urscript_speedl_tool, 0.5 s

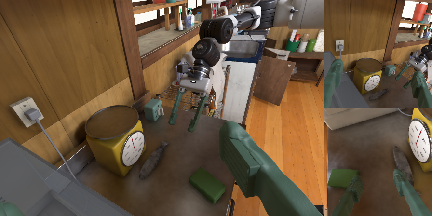R 36 358 423, -39 73 -56, -80 2 59, 57. L -22 94 56, -35 14 93, 93 -1 36, 124. Camera 513, -5 56 82, 100 8 0

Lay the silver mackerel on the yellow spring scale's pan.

speedl(in_tool([-0.025, 0.102, 0.184, 0.12, 0.13, -0.14]), a=5) # right
rq_move(139) # right
speedl(in_tool([0.000, 0.000, 0.000, 0.00, 0.00, 0.00]), a=5) # left
rq_move(0) # left
